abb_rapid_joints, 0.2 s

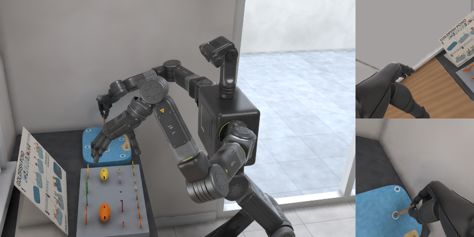R joints 89 78 -96 99 -134 77 -92, 469 -539 140, 3 -6 -100, 53 -84 7, 0, tips 15 38 124, 17 55 125, 7 45 63, -10 43 56, -22 42 51. L joints 99 55 -39 90 72 -115 23, 455 379 482, 0 0 -100, -100 0 0, 96, tips 15 12 123, 21 -106 124, 4 -106 125, -13 -107 122, -28 -104 102. Torso joints 301. Base. Camera 500 1346 1089, -20 -87 -46, -98 20 3
T_ROB_R: MoveAbsJ [89.3,77.7,-96.4,99.3,-133.7,76.9,-92.2], vmax, fine, tool0;
T_ROB_R: g_MoveTo 0.0;
T_ROB_R: Set_thumb [15.4,38.0,124.0];
T_ROB_R: Set_index [16.6,55.0,125.2];
T_ROB_R: Set_middle [6.6,44.7,63.2];
T_ROB_R: Set_ring [-10.0,43.4,55.7];
T_ROB_R: Set_little [-21.8,41.6,51.2];
T_ROB_L: MoveAbsJ [99.3,55.1,-38.6,89.5,71.7,-115.2,22.9], vmax, fine, tool0;
T_ROB_L: g_MoveTo 96.0;
T_ROB_L: Set_thumb [15.1,12.0,123.1];
T_ROB_L: Set_index [21.1,-105.6,124.2];
T_ROB_L: Set_middle [4.0,-106.2,125.3];
T_ROB_L: Set_ring [-12.5,-106.9,121.5];
T_ROB_L: Set_little [-28.1,-104.4,102.2];
Set_torso [301.5];
Set_base [0.0,0.0,0.0];

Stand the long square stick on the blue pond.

T_ROB_R: MoveAbsJ [88.9,77.6,-96.6,99.3,-134.0,76.6,-91.7], vmax, fine, tool0;
T_ROB_R: Set_thumb [16.2,48.8,120.0];
T_ROB_R: Set_index [18.2,44.4,121.2];
T_ROB_R: Set_middle [6.5,44.7,63.0];
T_ROB_R: Set_ring [-10.2,43.7,55.4];
T_ROB_R: Set_little [-21.1,40.7,52.0];
Set_base [-0.1,0.0,0.0];
